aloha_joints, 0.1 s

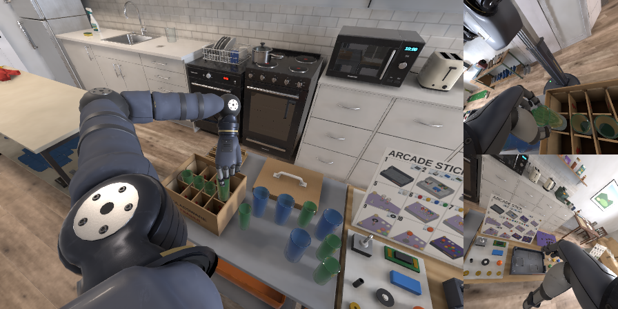R joints 109 57 -68 122 -95 100 -118, 451 -217 1270, 0 0 -100, 100 0 0, 96, tips 15 -12 123, 21 106 124, 4 106 125, -13 107 122, -28 104 102. L joints 98 88 -110 102 121 -94 -115, 324 428 996, 0 0 -100, 60 80 0, 24, tips 15 -21 124, 15 -74 125, 6 -45 63, -10 -42 56, -22 -42 51. Torso joints 756. Base. Head 54 42. Camera 99 68 1474, 43 60 -67, 81 -58 0
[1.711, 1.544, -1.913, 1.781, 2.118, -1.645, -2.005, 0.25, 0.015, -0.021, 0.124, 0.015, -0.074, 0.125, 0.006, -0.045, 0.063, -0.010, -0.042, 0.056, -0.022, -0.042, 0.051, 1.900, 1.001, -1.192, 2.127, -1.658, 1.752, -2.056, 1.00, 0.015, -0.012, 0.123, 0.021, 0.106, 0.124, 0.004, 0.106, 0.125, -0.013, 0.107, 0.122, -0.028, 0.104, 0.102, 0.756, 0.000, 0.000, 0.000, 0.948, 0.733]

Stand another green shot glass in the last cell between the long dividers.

[1.645, 1.521, -1.944, 1.756, 2.102, -1.561, -2.058, 0.09, 0.016, -0.035, 0.121, 0.017, -0.059, 0.122, 0.006, -0.045, 0.063, -0.011, -0.043, 0.056, -0.021, -0.042, 0.051, 1.899, 1.001, -1.192, 2.126, -1.658, 1.752, -2.056, 1.00, 0.015, -0.012, 0.123, 0.021, 0.106, 0.124, 0.004, 0.106, 0.125, -0.013, 0.107, 0.122, -0.028, 0.104, 0.102, 0.756, 0.000, 0.000, 0.000, 0.946, 0.733]
